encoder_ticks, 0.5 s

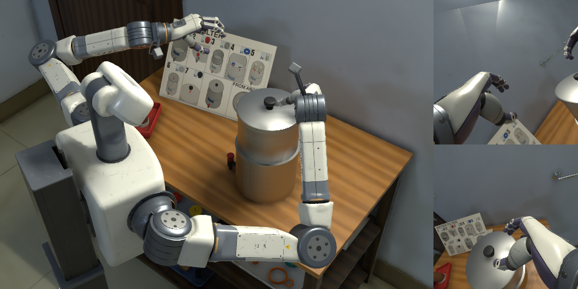R joints 71 26 -36 102 70 -79 73, 568 -1 394, -12 77 -62, 99 12 -5, 68, tips 15 5 125, 23 88 126, 7 88 125, -10 41 64, -21 39 58. L joints 92 94 -65 133 58 -36 47, 501 301 434, 71 -20 -67, -64 19 -74, 57, tips 16 -10 124, 24 -83 126, 6 -83 125, -10 -40 66, -22 -39 59. Torso joints 627. Camera -209 -939 1370, 36 63 -69, 86 -51 -2
2854,2342,1635,3212,2848,1153,2879,68,15,5,125,23,88,126,7,88,125,-10,41,64,-21,39,58,3093,3112,1308,3567,2713,1637,2583,57,16,-10,124,24,-83,126,6,-83,125,-10,-40,66,-22,-39,59,627

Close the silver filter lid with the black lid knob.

2885,2386,1685,3150,2924,1117,2801,67,15,6,125,23,88,126,7,88,125,-10,40,66,-21,39,59,3092,3112,1308,3566,2713,1637,2582,57,15,-10,125,24,-83,126,5,-83,125,-10,-40,66,-22,-39,59,627
